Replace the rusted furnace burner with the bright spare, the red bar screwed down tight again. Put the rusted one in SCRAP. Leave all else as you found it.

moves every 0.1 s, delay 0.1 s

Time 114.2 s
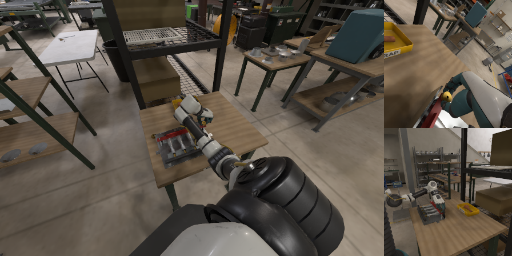C548 R516651399500600500584500554018t515531624i523562625m506564625r490543556l478542551e528619312 E458547

hold
R499500498
hold
R500498498
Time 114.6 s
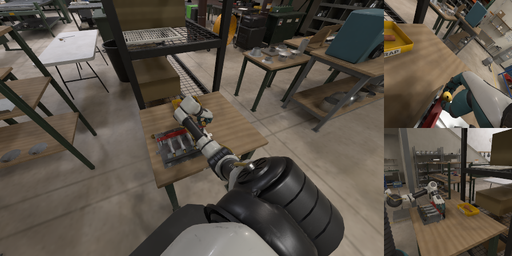C548 R515652399500600500584500554018t515531624i523562625m506565625r490543556l478542551e527619312 E458547

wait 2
R500498498t500513496i499493498m500492497
Rt499500500i500499500m500499500
Rt500498500i500502500m500502500
R499497498500499500500t500496500i500504500m500504500
R499494498500494500500t500490500i500511500m500510500r500499502l500499501
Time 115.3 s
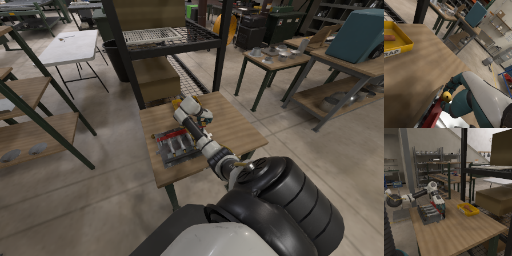C548 R515652399500600500584500554022t515528624i524564625m506566625r490543556l478542551e527619312 E458547

R500491498500489500500t500479499i500523499m500523499r500498504l500500503
R501488498500485500500t500483500i500519500m500517500r500499503l500499504
R501487499500482500500i500510500m501508500r500499506l501497504
R502489502500481500500t500497500l501498505
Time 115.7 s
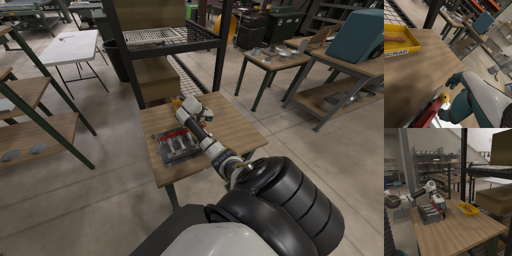C548 R515649398500600500574500567060t515510624i524585625m506586625r490541560l478541554e531620311 E458547

R504492507500480500500r500499505
R507494512500480500500i500499500r500500502
R509496515500480500500r500500502l500500502
R511497518501480500500
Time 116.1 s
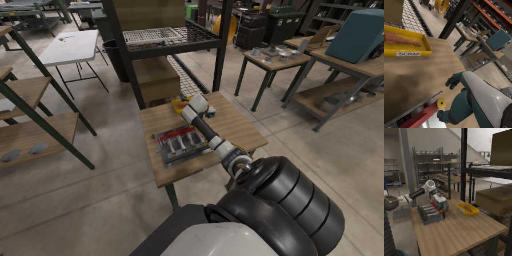C548 R518646402500600500552500585061t515509624i524585626m507584625r490540565l478539559e540619311 E458547

R511498518501480500500
R510499516500481500500l501500500
R508500512500483500500
R506506504500490500500
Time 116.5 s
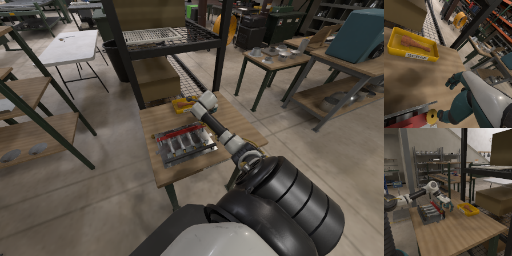C548 R522646410500600500527500596060t515509624i524584626m507584625r490541566l479539560e550614314 E458547

R504511497501496501500
R502512492
R500509488
R492503484
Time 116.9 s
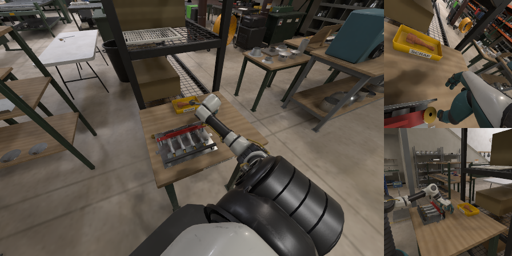C548 R523651409500600500521500598060t515509624i524584626m507584625r490541566l479539560e555613313 E458547

R483500482
R477497490
R474497502
R481493516
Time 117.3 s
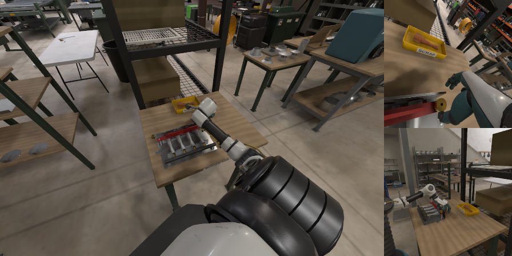C548 R517652404500600501521500598063t512507624i524584626m507584625r490541566l479539560e552616310 E458547

R492491524t504504501
R510490522t503507501
R523494513t501509501
R526502496500500499500t498506500
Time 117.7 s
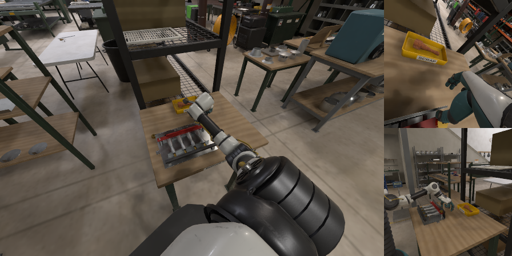C548 R517649412499600500521500598062t520508625i524584626m507584625r490541566l479539560e545615314 E458547

R520508481
R504506474t497498500
R489503476t496491500
R477498489t498491500
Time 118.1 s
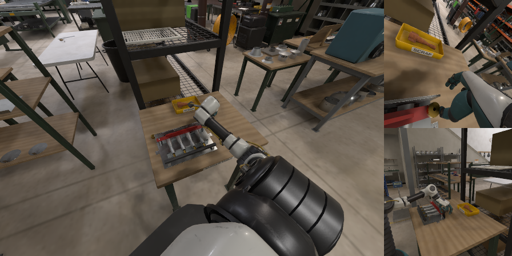C548 R521652405500600500521500598054t514516625i524584626m507584625r490541566l479539560e554614311 E458547

R474497501t501492500
R480494516t504495500
R491491524t506500500
R509491523t506505500
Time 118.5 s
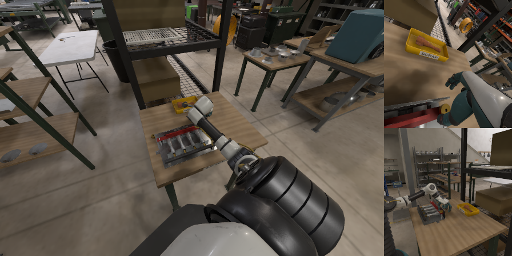C548 R514651408500600500521500598069t513501624i524584626m507584625r490541566l479539560e547617311 E458547

R523494513t502508500
R526501496t498508500
R520507482t492508500
R506508473t489502500
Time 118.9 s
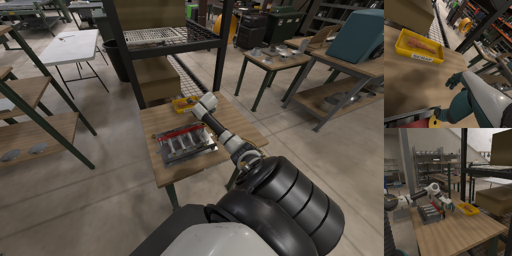C548 R521650411500600500521500598057t523513624i524584626m507584625r490541566l479539560e550614314 E458547

R491506474t490495501
R479504485t493488501
R473500500t498489501
R479495515t503492500
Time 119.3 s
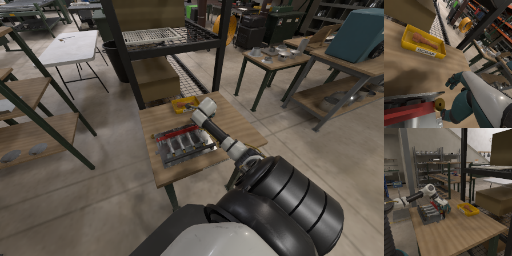C548 R517652404500600500521500598058t507511624i524584626m507584625r490541566l479539560e552616310 E458547

R490491524t507497501
R508490523t508504501
R522492515t504509501
R526502497t500512501
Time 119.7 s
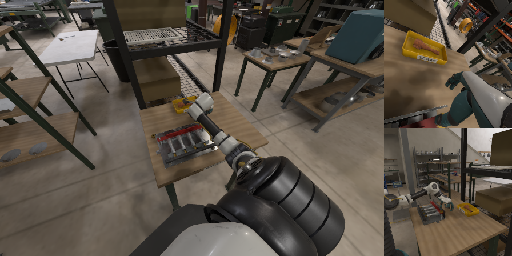C548 R516650411500600500521500598072t520498624i524584626m507584625r490541566l479539560e545615314 E458547

R522507483t492515501
R510509475t488515501
R497508476
R487506486t478501501
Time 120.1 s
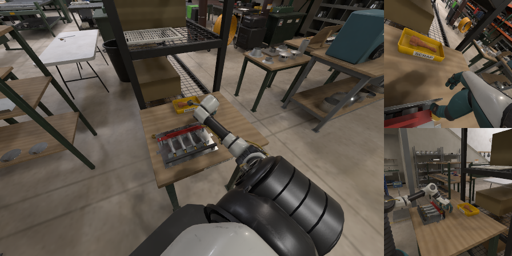C548 R520650407498600501522500598055t537515623i524584626m507584625r490541566l479539560e554614312 E458547

R482505498t477496501
R487501512t479492500
R495497520t476492498
R511495519t480495498
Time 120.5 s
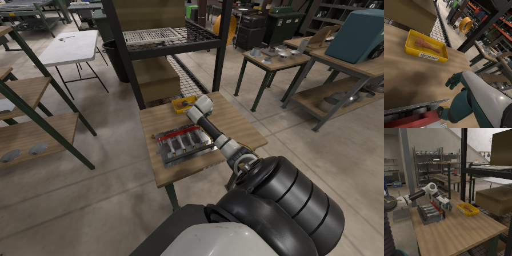C548 R514650408499600500521500598058t517511624i524584626m507584625r490541566l479539560e546617312 E458547

R523496511t483501498
R529501495
R523508480t489500499
R504505475t507499501
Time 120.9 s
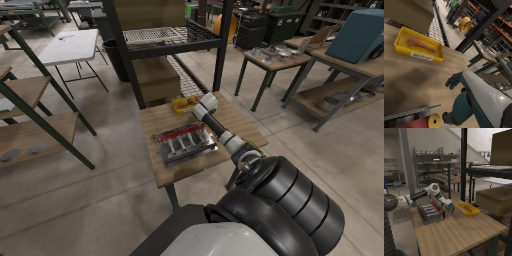C548 R522651410500600500521500598060t500510622i524584626m507584625r490541566l479539560e550614313 E458547

R488501478t513499502
R477498489t513500502
R475498502
R482495516
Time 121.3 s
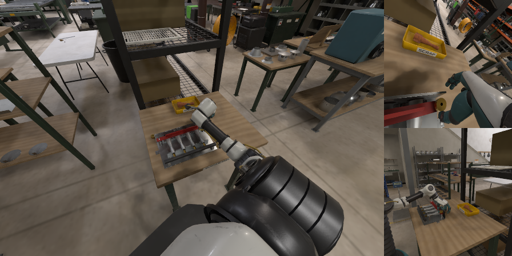C548 R517652404500600500521500598062t512508624i524584626m507584625r490541566l479539560e552617309 E458547

R492491523t504503500
R507486517t503506500
R517485505t500508500
R517488497
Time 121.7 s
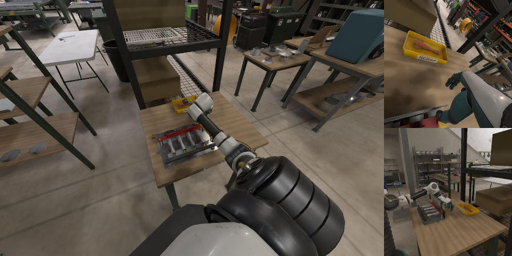C548 R516649410500600500521500598061t519508625i524584626m507584625r490541566l479539560e545616314 E458547

R510492495t498501500
Rt499499500
Rt499498500
hold
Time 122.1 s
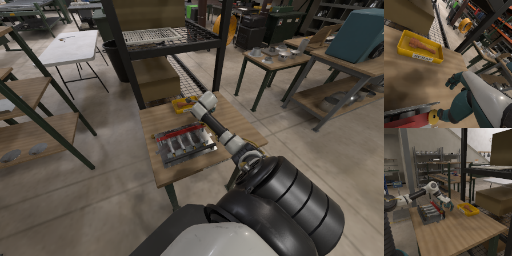C548 R519647409500600500521500598059t516510625i524584626m507584625r490541566l479539560e550614314 E458547

R499498500
hold
R504499500
R510500502
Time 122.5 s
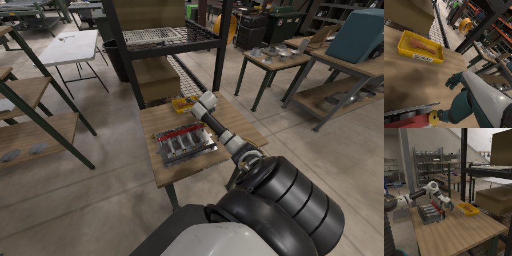C548 R519647410500600500521500598060t515509625i524584626m507584625r490541566l479539560e550614314 E458547

R512503502
R509509499
R504512495
R501511490
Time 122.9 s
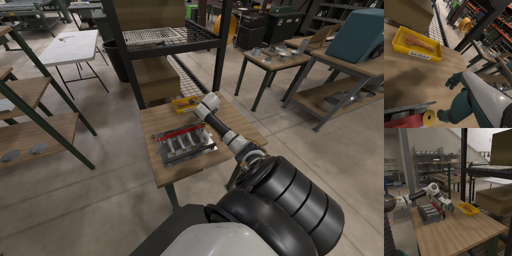C548 R523650410500600500521500598060t515509625i524584626m507584625r490541566l479539560e553613314 E458547

R495506486
R488501482
R480498485
R475497495
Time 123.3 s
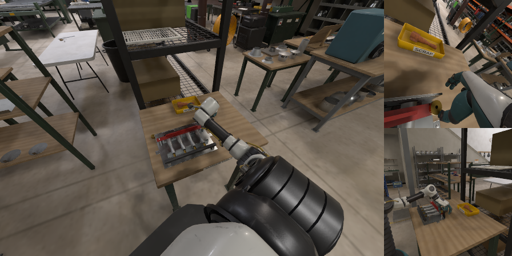C548 R520652405501600500521500598060t512510624i524584626m507584625r490541566l479539560e554615310 E458547

R476495509t504499500
R485492521t506502500
R500490524
R517491519t503508500
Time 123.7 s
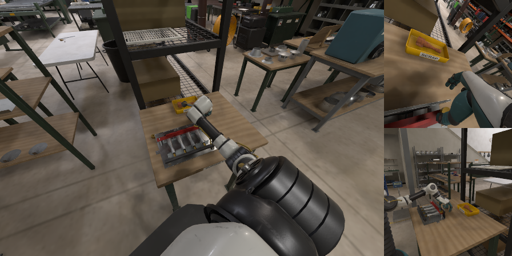C548 R514651409500600500521500598065t517504624i524584626m507584625r490541566l479539560e545617312 E458547

R525498504t500505500
R524505488t496505500
R512508477t496503500
R496506474t495497500
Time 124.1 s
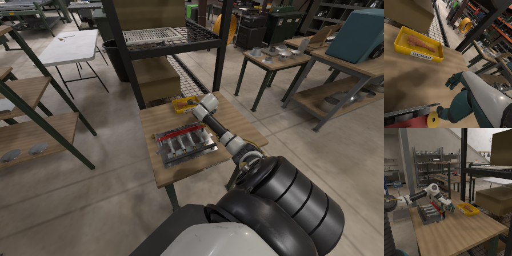C548 R522651410500600501521499598052t520517624i524584626m507584625r490541566l479539560e551614313 E458547

R482504480t496491501
R473499493t500489501
R475496508t503491501
R483492521t506497500
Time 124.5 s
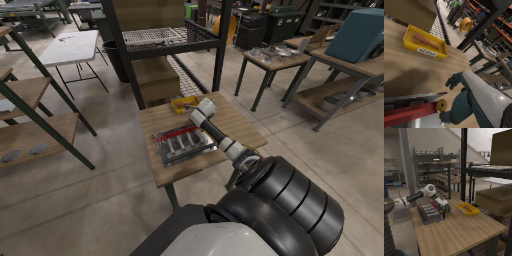C548 R516652404500600500521500598063t509506624i524584626m507584625r490541566l479539560e550617310 E458547

R499491525t507502501
R517492519t505507501
R525498504t501508500
R525504488t495510500
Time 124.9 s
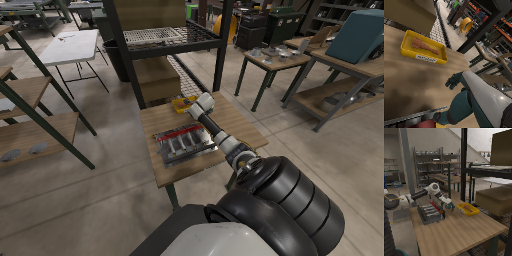C548 R518650412500600500521500598067t525502625i524584626m507584625r490541566l479539560e545615314 E458547

R514508477t491508500
R501508473t489500500
R485507479t486491501
R476506490t485481502
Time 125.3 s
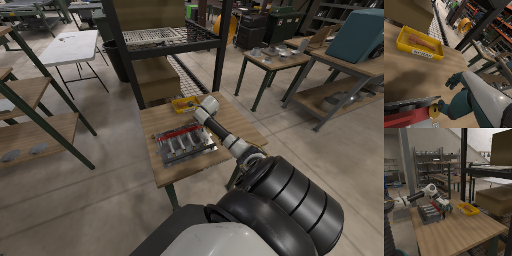C548 R520651406500600501521499598039t522531621i524584626m507584625r490541566l479539560e554614311 E458547

R475503503t488471503
R481499514t494464503
R499496516t500461502
R523494511t503466499
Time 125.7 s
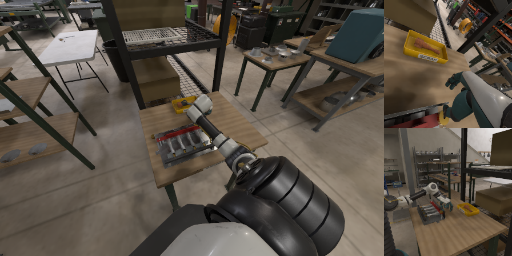C548 R514650410500600500521499598050t506519623i524584626m507584625r490541566l479539560e544617312 E458547

R534496501t505472497
R528503490t501478496
R513508486t503506501
R501509485t503517503
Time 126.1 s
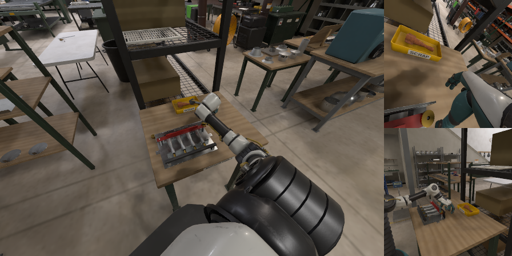C548 R524651410500600500521500598080t512489621i524584626m507584625r490541566l479539560e553613313 E458547

R492506488t502518503
R486502491
R484499495
R486498497t501502500
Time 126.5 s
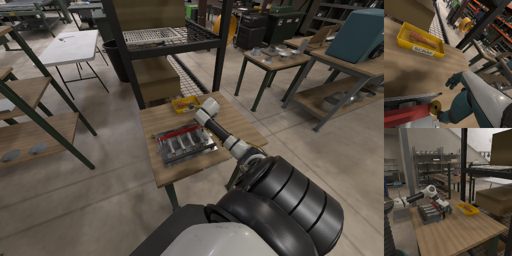C548 R521653406500600500521500598062t513507625i524584626m507584625r490541566l479539560e555615310 E458547

R488498499
R489498500t507503500
R488498500t509504500
R488498500t510506500
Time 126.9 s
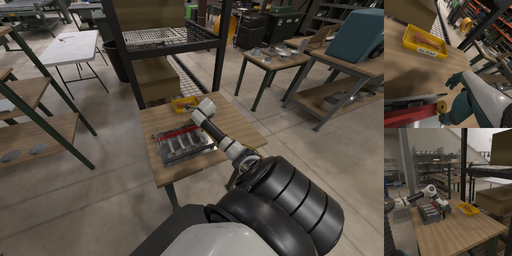C548 R517653405501600500520500598065t509505624i524584626m507584625r490541566l479539560e550617310 E458547

R487497500t510508500
R486496498t507509500
R490491497
R497485497t498500501
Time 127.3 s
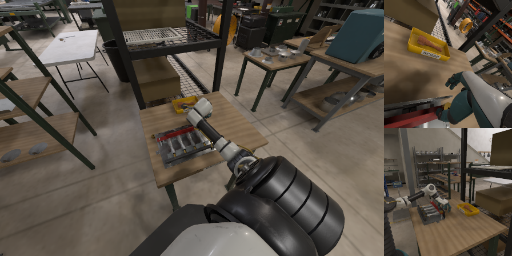C548 R513653404500600500521500598058t519512624i524584626m507584625r490541566l479539560e546618310 E458547

R513483507t496497501
R530490522t496497500
R535499523t497498500
R525507507
